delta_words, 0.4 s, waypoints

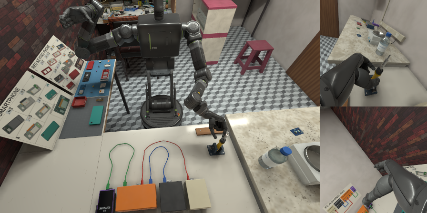R -387 282 721, 35 13 -93, -89 -26 -37, 96, tips 15 -12 123, 21 106 124, 4 106 125, -13 107 122, -28 104 102. L 285 684 335, 13 57 -81, -99 0 -15, 15, tips 15 -26 124, 15 -68 125, 6 -43 74, -10 -40 66, -22 -39 59. Base. Camera 798, -2 79 61, 100 2 0

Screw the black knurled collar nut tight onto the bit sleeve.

R left 1 down 1 near 3 tipaway 0 L right 14 down 1 near 19 tipaway 0 close 1t500499500i500500500m500500500r500500500l500500500 B500500500
